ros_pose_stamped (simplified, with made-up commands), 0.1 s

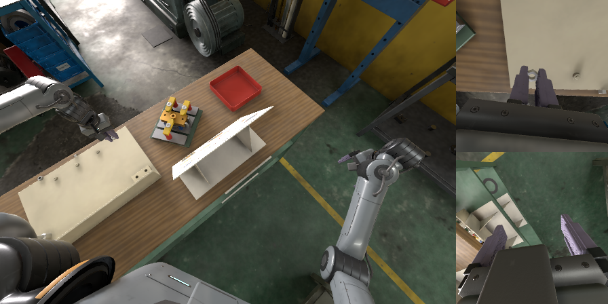R 542 -360 126, 0 0 -100, -74 -67 0, 94. L 340 618 92, 0 0 -100, -79 61 0, 16. Base. Camera 212 21 776, 34 13 -93, 37 -93 0
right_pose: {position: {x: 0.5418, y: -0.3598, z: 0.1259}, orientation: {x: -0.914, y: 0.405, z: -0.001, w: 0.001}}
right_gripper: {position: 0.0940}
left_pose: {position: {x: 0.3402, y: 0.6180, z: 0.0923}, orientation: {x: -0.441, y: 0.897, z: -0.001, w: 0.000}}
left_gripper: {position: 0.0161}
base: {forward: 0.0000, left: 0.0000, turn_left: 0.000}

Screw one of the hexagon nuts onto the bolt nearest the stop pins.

right_pose: {position: {x: 0.5419, y: -0.3599, z: 0.1260}, orientation: {x: -0.914, y: 0.405, z: -0.001, w: 0.001}}
left_pose: {position: {x: 0.3806, y: 0.5834, z: 0.1003}, orientation: {x: -0.435, y: 0.900, z: 0.000, w: 0.001}}
left_gripper: {position: 0.0000}
